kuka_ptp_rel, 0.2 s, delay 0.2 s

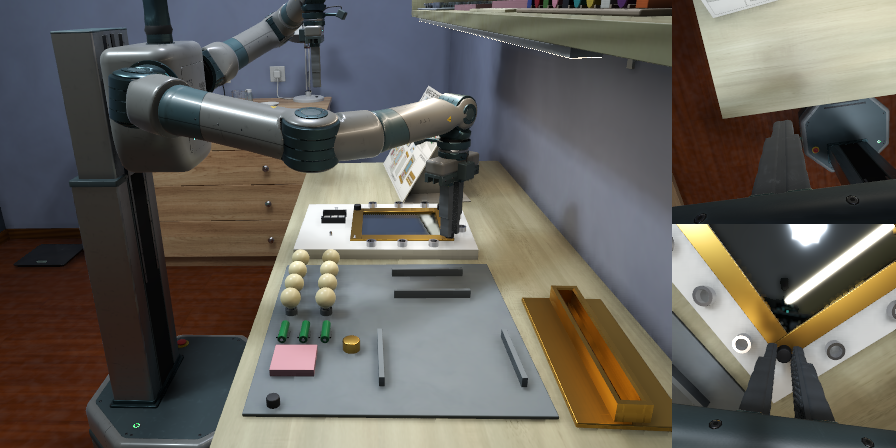R joints 81 31 -80 71 81 -93 84, 736 -240 48, 0 0 -100, 70 71 0, 18. L joints 120 67 -86 128 -61 106 -114, 402 339 301, 0 0 -100, 0 -100 0, 0. Torso joints 635. Base. Camera 557 -1406 512, -6 93 -36, 100 5 -3

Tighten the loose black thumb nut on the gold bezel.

R: PTP_REL {A1 -0.86, A2 -0.46, A3 1.80, A4 -0.50, A5 -1.18, A6 -1.31, A7 23.89}
R: GRIP(11.0)
L: GRIP(0.2)
